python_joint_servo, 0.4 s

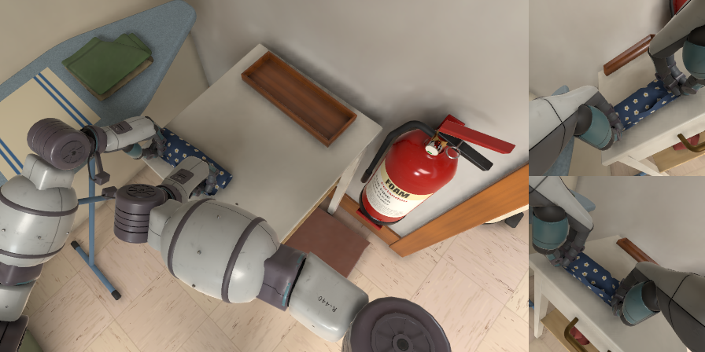R joints 106 -1 -96 88 -143 89 -81, 702 275 24, 5 -1 -100, 99 -10 5, 0, tips 21 58 150, 30 70 153, 5 68 152. L joints 46 38 2 101 47 -77 -9, 746 437 24, 5 -1 -100, -96 27 -5, 0, tips 21 -55 151, 29 -68 154, 6 -66 153. Torso joints 412. Base. Camera 537 -27 782, 32 21 -93, 41 -91 -6
right.servo_j([1.849, -0.012, -1.683, 1.540, -2.493, 1.557, -1.418])
right.gripper.move(0.000)
right.move_thumb(0.021, 0.058, 0.150)
right.move_index(0.030, 0.070, 0.153)
right.move_middle(0.005, 0.068, 0.152)
left.servo_j([0.809, 0.664, 0.039, 1.759, 0.821, -1.351, -0.164])
left.gripper.move(0.000)
left.move_thumb(0.021, -0.055, 0.151)
left.move_index(0.029, -0.068, 0.154)
left.move_middle(0.006, -0.066, 0.153)
torso.move(0.412)
base.move(0.000, 0.000, 0.000)

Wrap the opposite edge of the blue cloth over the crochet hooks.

right.servo_j([1.849, -0.012, -1.684, 1.542, -2.496, 1.556, -1.415])
right.move_thumb(0.024, 0.070, 0.145)
right.move_index(0.029, 0.058, 0.149)
right.move_middle(0.006, 0.065, 0.151)
left.servo_j([0.810, 0.664, 0.039, 1.759, 0.821, -1.352, -0.162])
left.move_thumb(0.024, -0.072, 0.144)
left.move_index(0.029, -0.055, 0.149)
left.move_middle(0.006, -0.062, 0.151)
